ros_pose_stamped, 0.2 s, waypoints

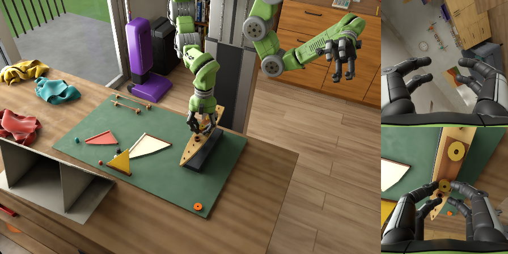R 495 114 156, 6 2 -100, -30 95 0, 20, tips 19 -18 147, 18 18 147, -18 13 145, -18 -13 145. L 342 481 436, 100 0 -9, -8 50 -86, 46, tips 18 31 131, 18 -31 131, -18 -31 131, -18 31 131. Base. Camera 1239 441 935, -65 -32 -69, -46 89 1
right_pose: {position: {x: 0.4952, y: 0.1142, z: 0.1557}, orientation: {x: -0.154, y: 0.988, z: 0.007, w: 0.033}}
right_gripper: {position: 0.0198}
right_thumb: {thumb_x: 0.0187, thumb_y: -0.0175, thumb_z: 0.1466}
right_index: {index_x: 0.0184, index_y: 0.0183, index_z: 0.1470}
right_middle: {middle_x: -0.0184, middle_y: 0.0126, middle_z: 0.1452}
right_ring: {ring_x: -0.0184, ring_y: -0.0127, ring_z: 0.1452}
left_pose: {position: {x: 0.3416, y: 0.4808, z: 0.4363}, orientation: {x: -0.371, y: 0.640, z: -0.338, w: 0.582}}
left_gripper: {position: 0.0461}
left_thumb: {thumb_x: 0.0180, thumb_y: 0.0312, thumb_z: 0.1306}
left_index: {index_x: 0.0184, index_y: -0.0309, index_z: 0.1309}
left_middle: {middle_x: -0.0184, middle_y: -0.0305, middle_z: 0.1307}
left_ring: {ring_x: -0.0184, ring_y: 0.0307, ring_z: 0.1306}
base: {forward: 0.0000, left: 0.0000, turn_left: 0.000}

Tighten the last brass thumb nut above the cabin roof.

right_pose: {position: {x: 0.4963, y: 0.1056, z: 0.1559}, orientation: {x: 0.090, y: 0.995, z: -0.002, w: 0.034}}
right_gripper: {position: 0.0048}
right_thumb: {thumb_x: 0.0182, thumb_y: -0.0147, thumb_z: 0.1456}
right_index: {index_x: 0.0174, index_y: 0.0134, index_z: 0.1450}
right_middle: {middle_x: -0.0184, middle_y: 0.0136, middle_z: 0.1452}
right_ring: {ring_x: -0.0184, ring_y: -0.0137, ring_z: 0.1452}
left_pose: {position: {x: 0.3419, y: 0.4806, z: 0.4363}, orientation: {x: -0.373, y: 0.641, z: -0.337, w: 0.580}}
left_gripper: {position: 0.0460}
left_thumb: {thumb_x: 0.0181, thumb_y: 0.0315, thumb_z: 0.1297}
left_index: {index_x: 0.0184, index_y: -0.0309, index_z: 0.1310}
left_middle: {middle_x: -0.0184, middle_y: -0.0301, middle_z: 0.1306}
left_ring: {ring_x: -0.0184, ring_y: 0.0307, ring_z: 0.1307}
base: {forward: 0.0000, left: 0.0002, turn_left: 0.000}
